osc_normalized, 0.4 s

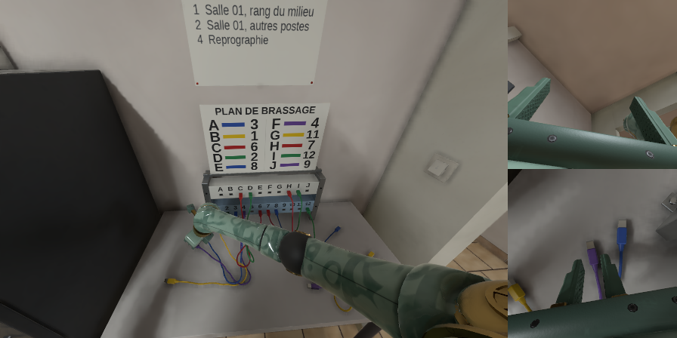R 602 -10 868, 37 26 -89, 56 -83 0, 24. L 219 349 1301, 0 -14 99, -90 -44 -6, 110. Base. Head -25 32. Camera 125 -38 1467, 77 -36 -53, -42 -91 0

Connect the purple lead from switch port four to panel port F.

[0.003, 0.001, -0.012, -0.004, 0.002, 0.004, 0.57, 0.000, 0.000, 0.000, 0.000, 0.000, 0.000, -1.00, 0.000, 0.000, 0.000, 0.000, 0.000]
